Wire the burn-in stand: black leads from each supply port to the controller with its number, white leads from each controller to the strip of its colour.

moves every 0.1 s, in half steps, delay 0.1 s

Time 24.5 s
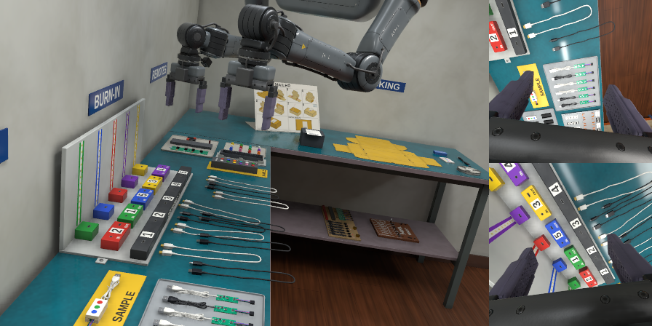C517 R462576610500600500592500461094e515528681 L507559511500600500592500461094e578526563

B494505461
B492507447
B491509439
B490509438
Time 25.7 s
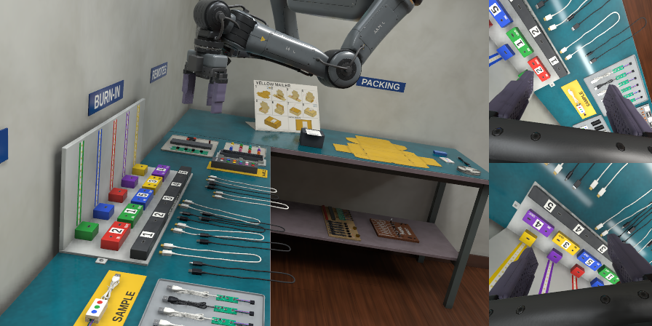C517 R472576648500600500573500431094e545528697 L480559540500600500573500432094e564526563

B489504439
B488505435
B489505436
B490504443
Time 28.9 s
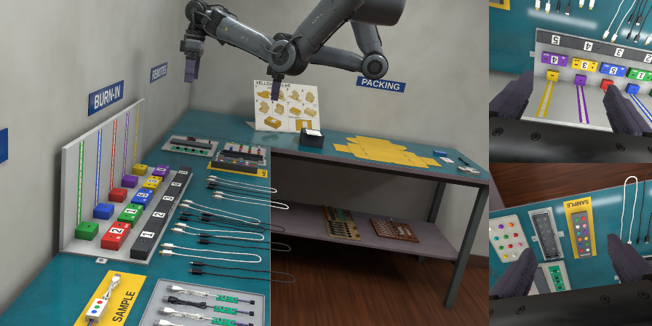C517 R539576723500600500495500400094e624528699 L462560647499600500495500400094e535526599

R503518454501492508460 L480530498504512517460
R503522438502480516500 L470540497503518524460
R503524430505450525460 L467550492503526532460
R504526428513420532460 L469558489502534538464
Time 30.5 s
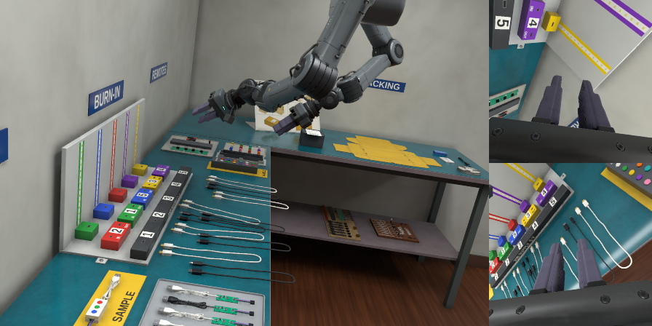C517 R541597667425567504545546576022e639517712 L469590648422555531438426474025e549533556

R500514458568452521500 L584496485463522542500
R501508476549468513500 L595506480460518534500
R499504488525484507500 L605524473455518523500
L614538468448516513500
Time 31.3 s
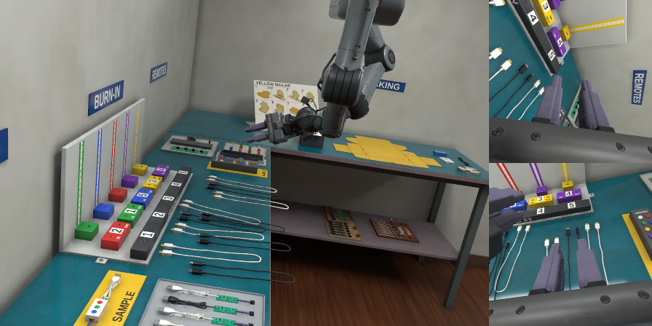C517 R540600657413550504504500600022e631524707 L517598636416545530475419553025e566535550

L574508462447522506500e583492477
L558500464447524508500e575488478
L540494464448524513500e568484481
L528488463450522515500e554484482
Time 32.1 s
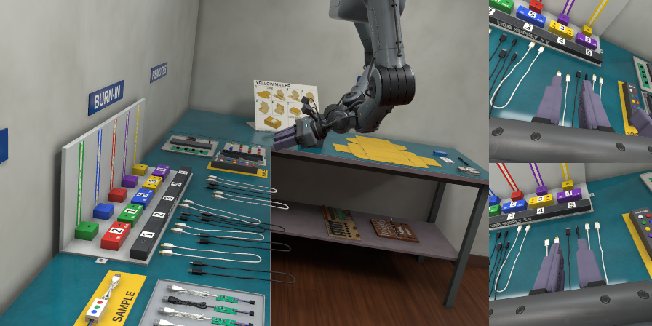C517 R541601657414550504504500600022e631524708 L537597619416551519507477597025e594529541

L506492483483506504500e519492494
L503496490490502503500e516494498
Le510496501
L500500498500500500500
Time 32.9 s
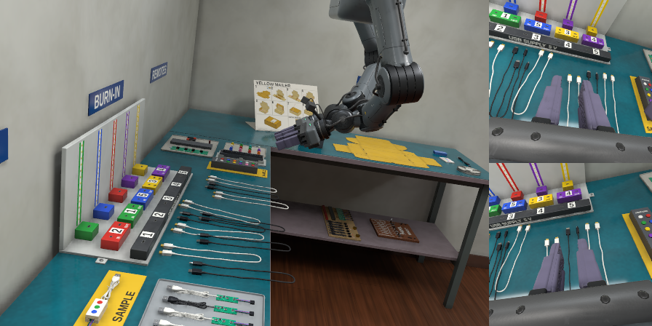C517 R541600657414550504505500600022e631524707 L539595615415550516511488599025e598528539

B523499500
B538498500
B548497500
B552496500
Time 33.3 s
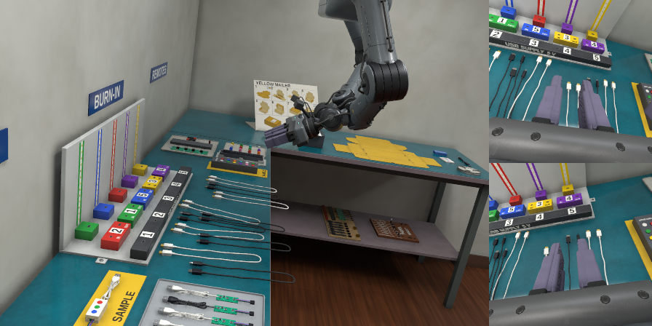C517 R529600658414550504505500600022e622524708 L527595617415550516511488599025e589528541

B549497500
B539498500
B525498500
hold
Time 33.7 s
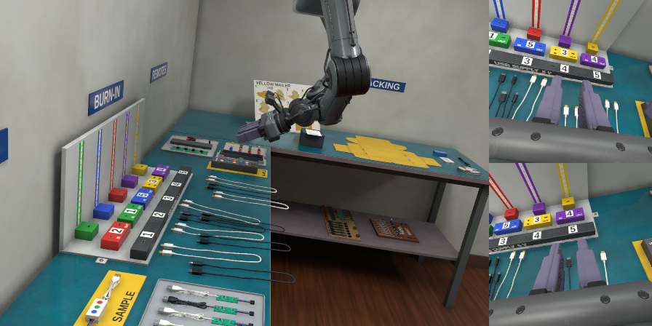C517 R508600660413550504505500600022e601524711 L506595619415550516511488599025e568528543

hold
hold
hold
hold
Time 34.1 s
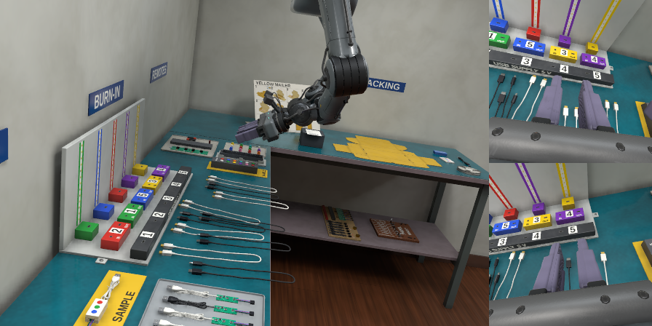C517 R508600660414550504504500600022e599524711 L506595619415550516511488599025e566528543

hold
hold
R500504500 L500504500
R500512500e500512500 L500512500e500512500
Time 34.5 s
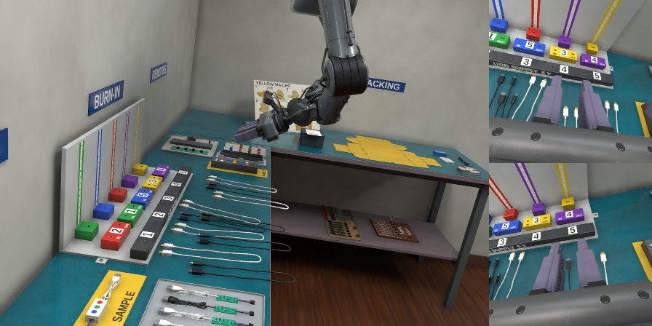C517 R508601660414550504505500600022e599524711 L506595619415550516511488599025e566528543

R500524500e500526500 L500524500e500526498
R500534500e500536500 L500534500e500536500
R500544500e498540498 L500544500e500540502
R500550500e496542496 L500550500e500542504
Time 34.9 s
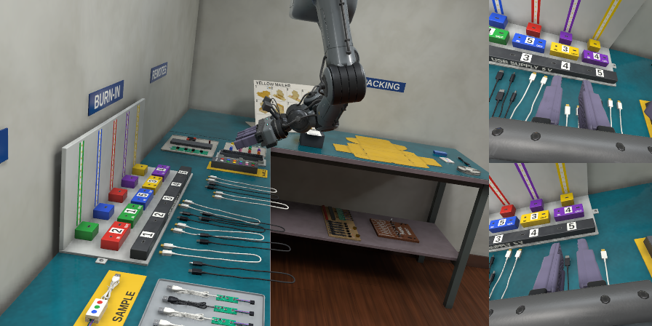C517 R508607660414550504505500600022e599529711 L506602619415550516511488599025e566533543

R500546500e498542498 L500546500e500542502
R500540500e500540500 L500540500e500540500
R500538500e500540502 L500538500e500540500
R500540500e500540502 L500540500e500540500
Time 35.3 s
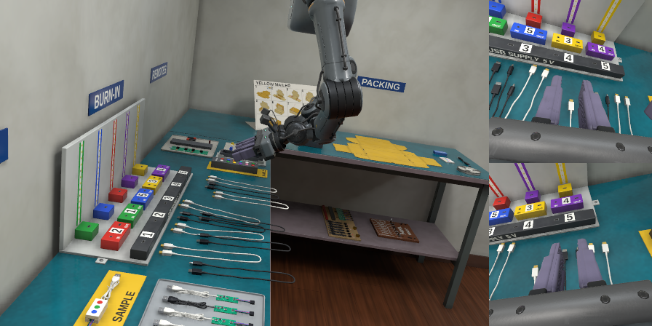C517 R508617660413550504505500600022e598538710 L506612619415550516511488599025e565542544

R500540500e500540500 L500540500e500540500
R500538500e502538500 L500536500e500538500
R500538500e502538500 L500538500e500538500
R500538500e500540500 L500540500e500540500
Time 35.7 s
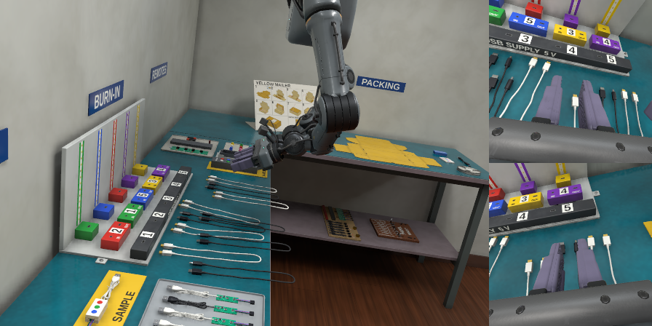C517 R508626660414550504504500600022e598547710 L506621619415550516511488599025e565551544

R500540500e500540500 L500540500e500540500
R500538500e500540502 L500538500e500540500
R500538500e500540500 L500538500e500540500
R500538500e500540500 L500538500e500540500
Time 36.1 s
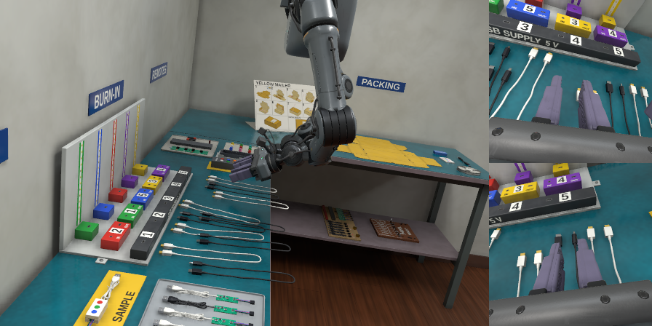C517 R508635660414550504505500600022e598556711 L506630619415550516511488599025e565560544

R500536500e502538500 L500536500e500540498
R500530500e504538504 L500530500e500538496
R500520500e504528504 L500520500e500528496
R500508500 L500508500
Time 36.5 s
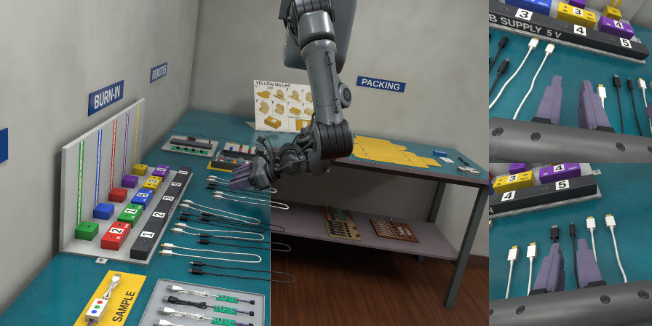C517 R508642660414550504505500600022e599565711 L506637619415550516511488599025e565568543

hold
R500502500
hold
hold
R474506501
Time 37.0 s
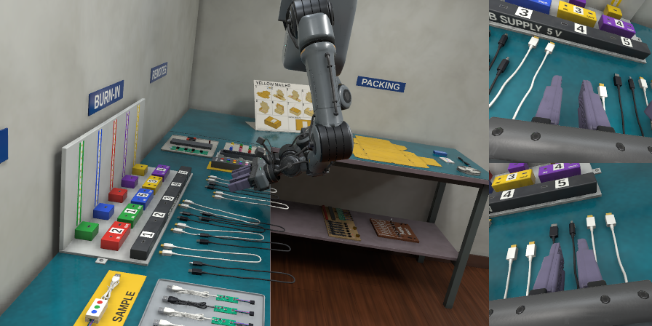C517 R508643660414550504505500600022e599566711 L506638619415550516511488599025e566570543

R445514504500502500500
R433516505
R439518504
R453528503500502500500
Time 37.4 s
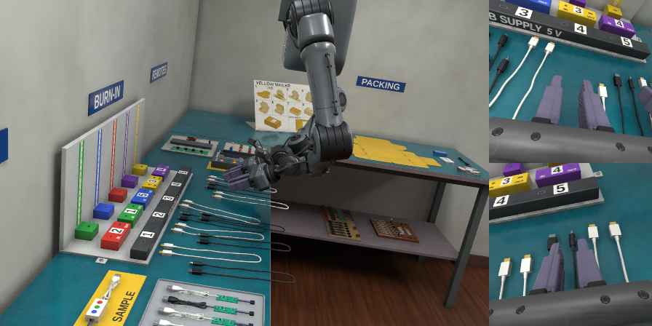C517 R498645661413550505505500600022e593570710 L506638619415550516511488599025e566570543

R468536503
R482530502
R492520501
R498512500
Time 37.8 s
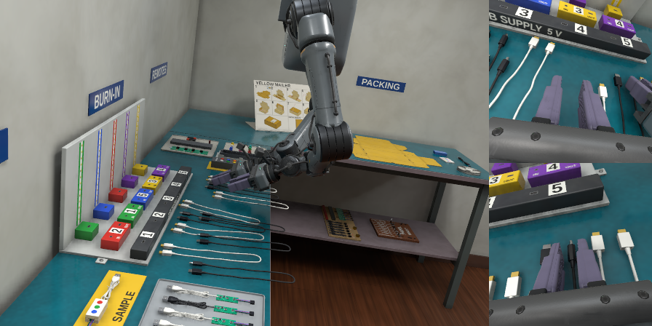C517 R490651662413550506506500600022e587573707 L506638619415550516511488599025e566570543

R500506500500500498479
hold
hold
hold
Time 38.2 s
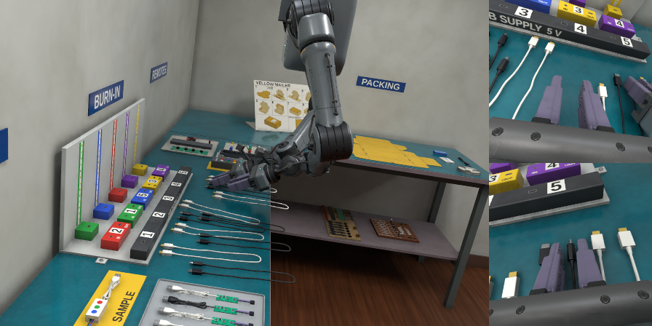C517 R490652662413550506507500600021e587574706 L506638619415550516511488599025e566570543

hold
hold
hold
hold
R502490504 L500504520498500500500
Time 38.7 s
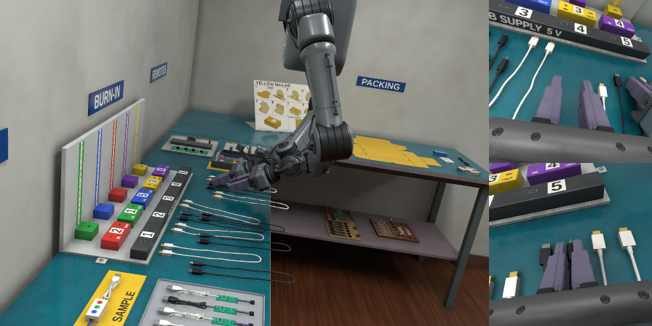C517 R490652662413550506507500600011e587574706 L506638619415550516511488599025e566570543

R507476513500498498500 L501510544494498501500
R515470548500492500500 L502516579492498501500
R523474583500484502500 L503522605492498501500
R524482593500482502500 L502524611492498501500
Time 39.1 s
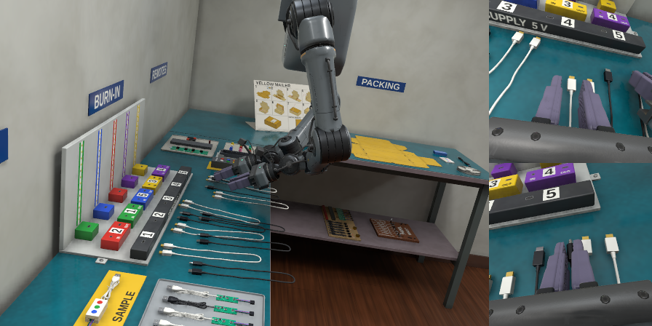C517 R493647668414550502502500600011e590572714 L506641631414550513510493599025e567574554

R519490585500482500500 L500522597492498501500
R512496556500484500500 L499514562492500501500
R509498531500486500500 L500508538494500499500
R505500513500492500500 L501506514
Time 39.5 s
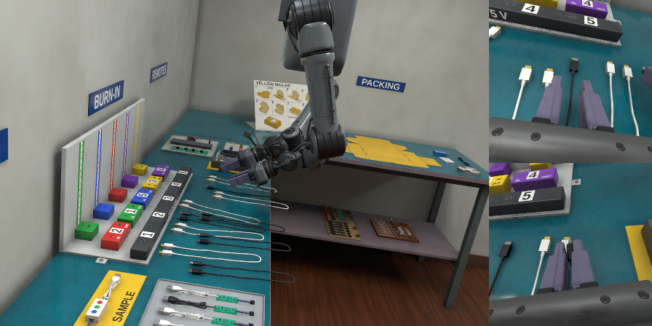C517 R497645685414550491489500599011e591564737 L507644650414550509510499600025e570578577

hold
L500500498
hold
hold
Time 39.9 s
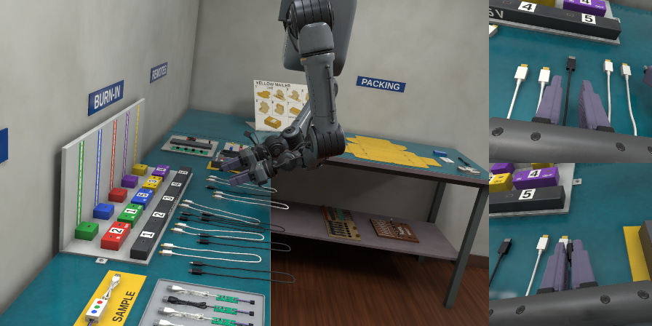C517 R497645686414550489487500599011e591562740 L507645651414550508509499600025e570578580

L474502503
L447504504
L435506507
L441512506
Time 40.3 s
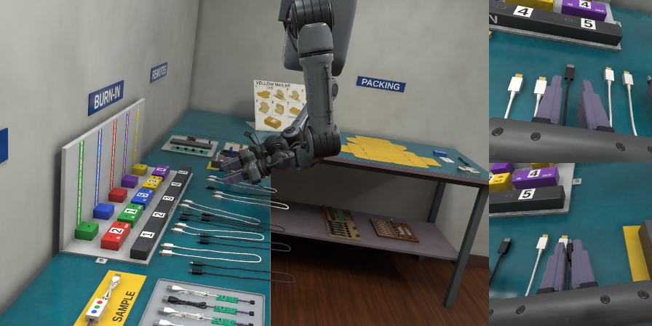C517 R497645686414550489487500599011e591562740 L499645652414550508509499600025e567579581

L455524503498500500500
L468534503
L482530502
L492520501
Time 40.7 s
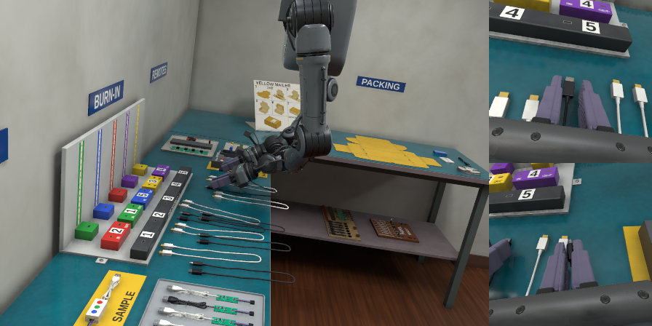C517 R497645686414550489487500599011e591562740 L490651653414550508509500600025e561580584

hold
L500508500500500498475
hold
hold
hold
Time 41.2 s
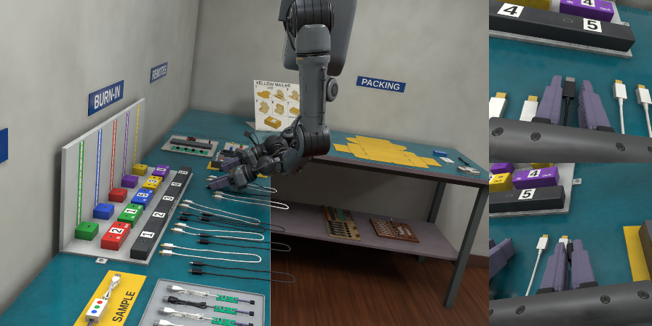C517 R497645686414550489487500599011e591562740 L490652653413549508509500600025e560580586

hold
hold
hold
hold
R500486500 L500498500e493504489
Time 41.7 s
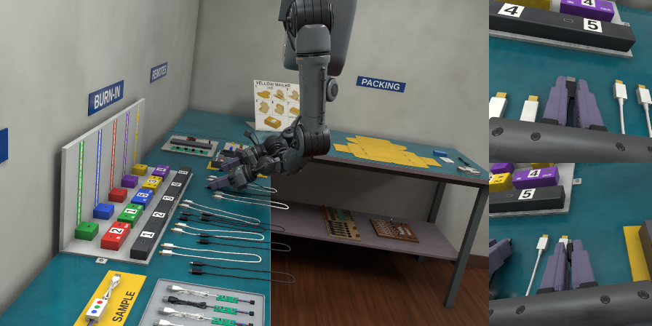C517 R497645686414550489487500599011e591562740 L490652653413549508509500600015e560580586

R500468498496502500500 L500486498502500498500e494502481
R501446494480510498500 L499462494516492498500
R497428490458524496500 L501446490534480498500
R490422485433540491500 L501440490557466496500
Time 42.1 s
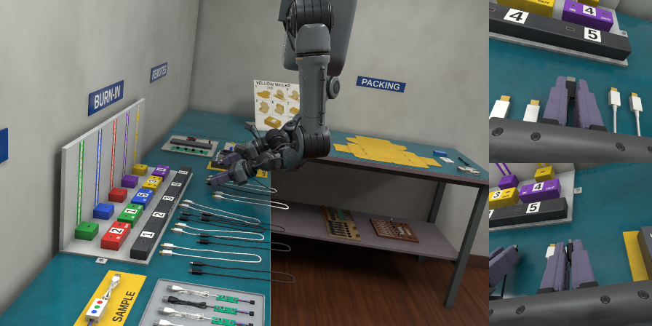C517 R497638685414550488490507599011e592560743 L489648652414550508507495600015e560581582

R478426480415550487500 L497442488573456494500
R459440471407554486500e524504460 L492444483581452495500
R444458464405556488500 L484448476583450495500
R436476459405556488500 L477456467583450491500
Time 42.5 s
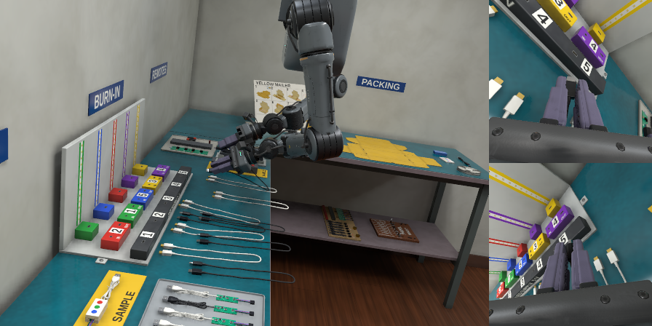C517 R490621680414550488531567567011e599558739 L488634649414550508472440575015e567579576

R430488460405554486500 L472464463584448487500
R426494460405554486500 L466474458583446481500
R428494460405556486500 L462484458579444476500e512494485
R430494458405556486500 L461490454577440474500e507496495
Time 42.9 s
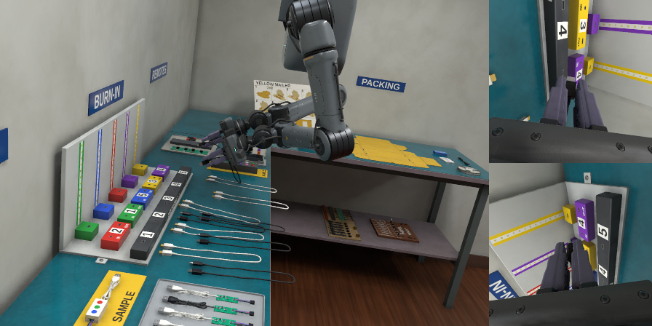C517 R474619671414550488551585489011e596566722 L482627640418557507444418509015e573577571

R428494458405554486500 L460496456575438474500
R428496460405554486500 L460498456571434473500
R430498460407552482500 L460498456569430473500
R432508461421540467500 L462504456567428475500
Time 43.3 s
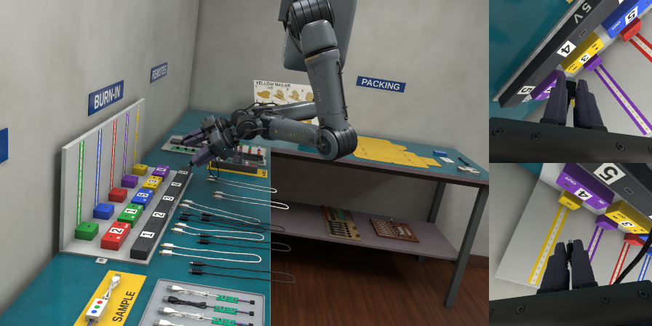C517 R458618662414550488537544418011e589572702 L472625630429570505443446438015e574576572

R436524463441520453500e423522429 L464512458563426477500
R445544470473496449500 L466526464555430476500
R462562480501476452500 L471538469545440477500
R479568490515466457500 L480544478526460481500
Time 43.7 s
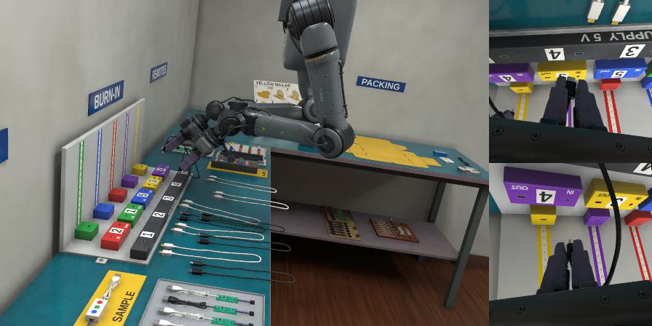C517 R445625654433571476535502406011e572577687 L465630621442581503482491402015e575576582

R490566495518466462500 L490544485510482485500
R496548500512478477500 L495534491503494490500
R498528498 L496520496
R502516498500500498500 L502510500
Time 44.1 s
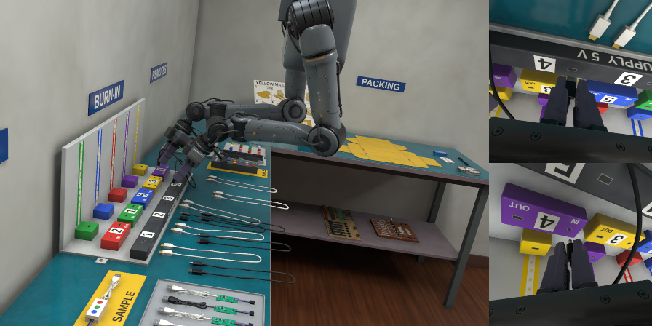C517 R442637653456586473554500416011e555581688 L462638619449586502496500400015e571577588

hold
R498500502500500500500
hold
hold
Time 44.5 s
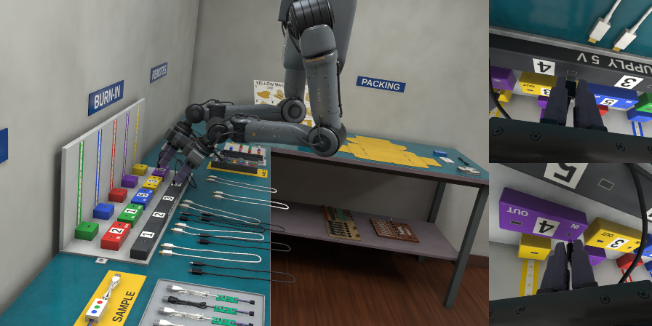C517 R442638653457586473553500415011e554581688 L462639619449586502496500400015e571578588

R502506500 L500506500
R500512500 L500510500
R500512502 L500512500
R502510500 L500510500
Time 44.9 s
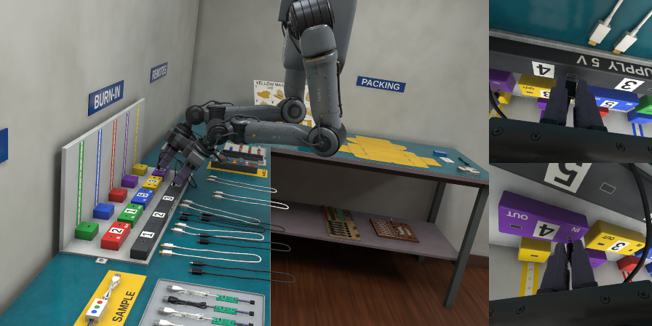C517 R442640653457586473553500415011e554581688 L462640619449586502496500400015e571578588

R504514500500500498500 L502512500
R504518500 L504516500500500498500
R508524503500500496500 L508524499500500496500
R512530503 L510534499499500494500
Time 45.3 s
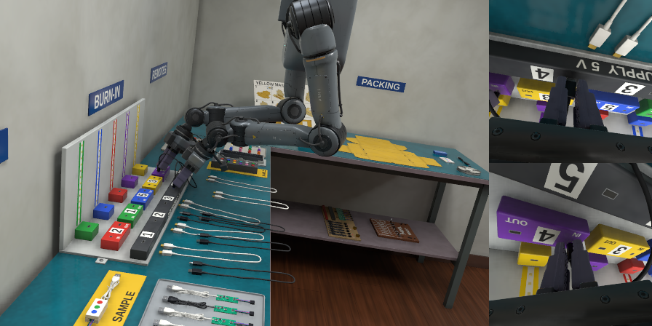C517 R442642653457586472553500415011e554580688 L462642619449586503496500400015e571577588

R512528503503500494500 L512532499
R512522505 L512522499
R508514503502500496500 L508516499499502494500
R504508502502500498500 L504508500500500496500
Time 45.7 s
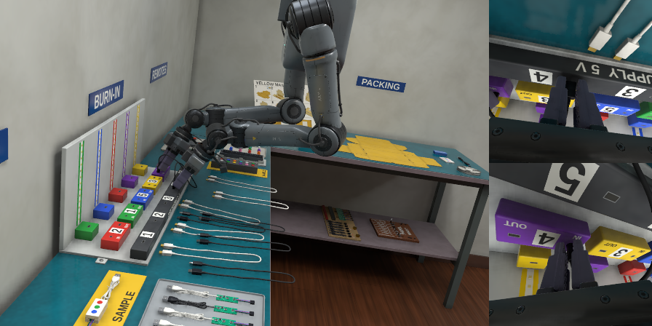C517 R442643653457586472553500416011e554580688 L462643618449586502496500400015e572577588

R502502500 L502502500500500498500
R498496500500500500500 L500498502
L498496502500500500500
hold
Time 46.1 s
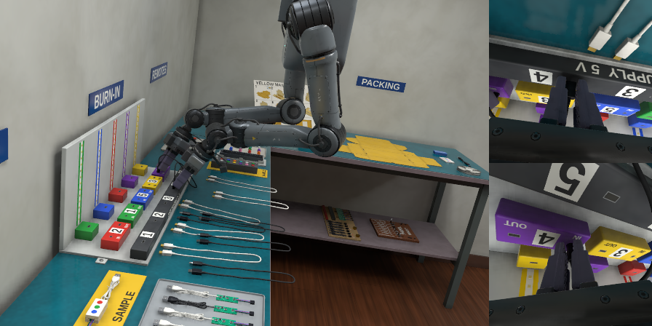C517 R442643653457586473553500416011e553581688 L462643618449586502496500400015e571578588

hold
R498496500500500502513 L500498502500500500512
hold
hold
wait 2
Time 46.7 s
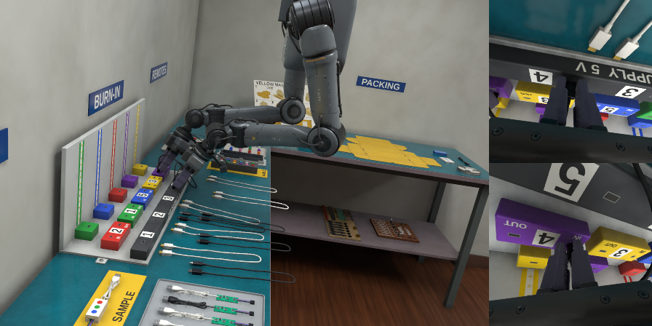C517 R442643653457586473553500415011e553581688 L462643619449586502496500400022e571578588

L500500498
hold
hold
R506494503 L502494500
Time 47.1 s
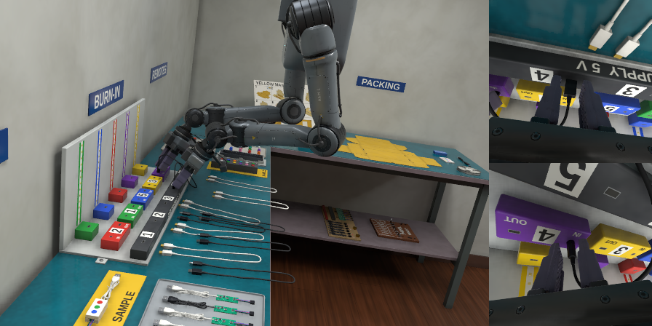C517 R442642653456586473553500415024e553581688 L462643619449586502496500400027e571578588

R508474505 L504482500
R515448510499504506500 L512464499500502502500
R523418514496512518497 L518442500497508506500
R537410528505504531500e579494549 L524432501487524509500
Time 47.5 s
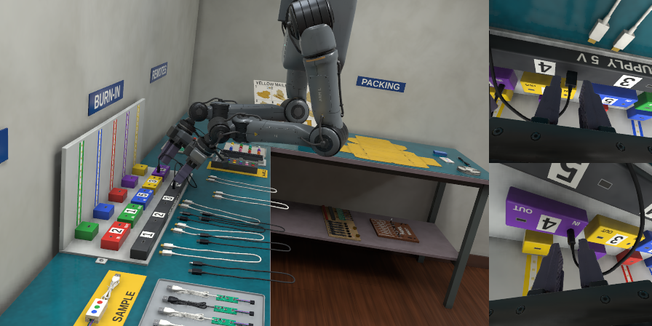C517 R444634654452584473551502414024e557581689 L464636619448585503494500400027e573577587

R547418545525484545500e582492597 L525430507472546513500
R558442562545468551500e579484629 L526436521458566518500
R566476577557464550500e575470631 L530448539448576519500
R571500586567468547500 L530468556442580518500
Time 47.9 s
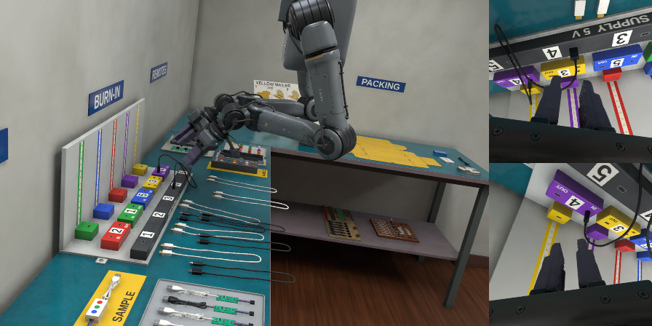C517 R456618665430569482557538427021e575578708 L470622622440580505458474413027e575576576

R573508588578472544500 L527488567438582520500
R574512584583468535500 L525502569435580521500
R576518580586460521500 L525508571435578521500
R583524573589454512500 L526514573433576523500
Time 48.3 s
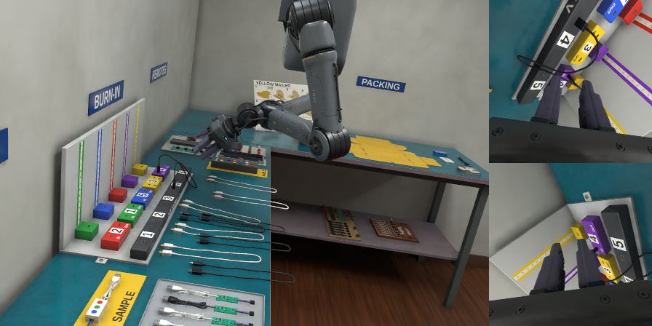C517 R472620684415552498552583480021e589569729 L476619636432573508428436474027e570578572

R589532556590450506500 L529524569431574525500
R595542536590448504500 L534536558429572525500
R598546523590450502500 L535544546429568525500
R595546516590450502500 L536554536429566525500
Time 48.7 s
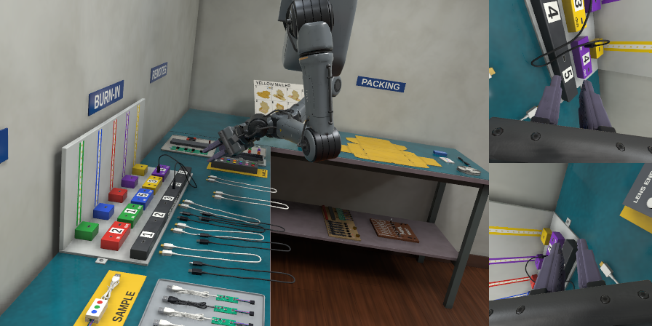C517 R493628695413550499541572556021e594558745 L483625650424564512448430549027e565579574

R589544513588448501500 L537562526425566526500
R569536511576456500500 L534562518425562528500
R546524507558468500500 L533558516425560528500
R524514503536480500500 L527548511435550525500
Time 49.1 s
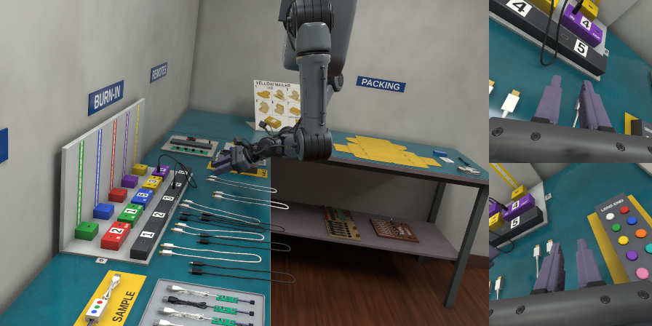C517 R511636697413550500513523597021e596553748 L491639656418555516497468595027e560581574

L517532506452534519500
R500500502502498500500 L510516503473520509500
L502506502490508503500
R500500498
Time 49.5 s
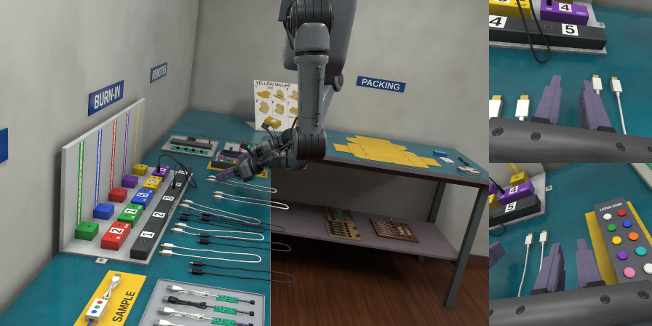C517 R513637698413550500506512599021e596553748 L495645657416550519522500598027e557581577

hold
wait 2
B500501500
B500507500
B500519500
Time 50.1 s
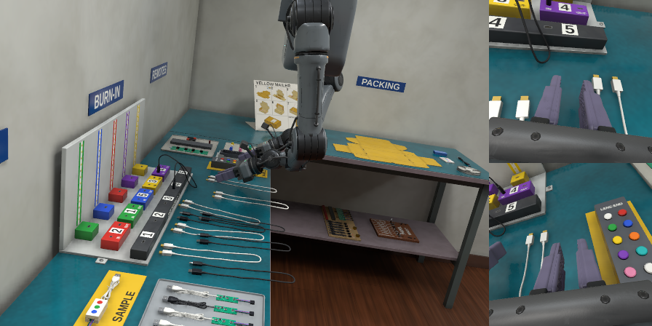C517 R513637697413550500506512599021e596553748 L495645657416550519522500598027e557581577

B500532500
B500543500
B500552500
B500558500
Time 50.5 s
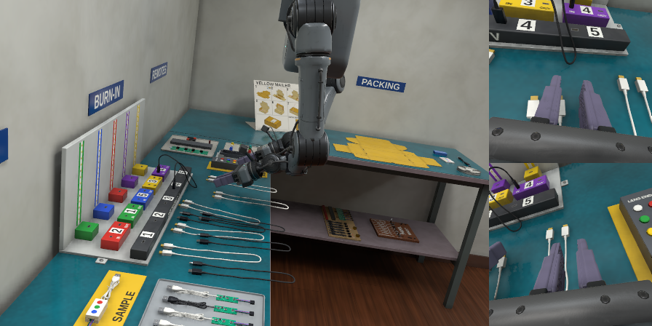C517 R512637682413550499506512599021e595553736 L494645641415550519522500598027e556581564

B500560500
B500559499
R500500502 B500556499
B500549500
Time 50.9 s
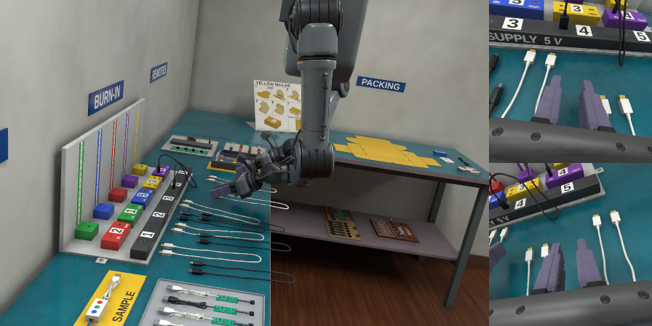C517 R511637658413550500507512599021e594553709 L493645618416550519522500598027e555581538

B500538500
B500527500
B500514500
hold
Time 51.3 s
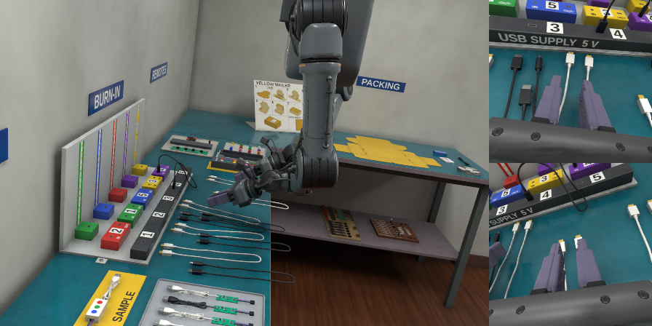C517 R510637639413550500507512599021e594553691 L492645598416550519522500597027e554581519

hold
hold
hold
hold
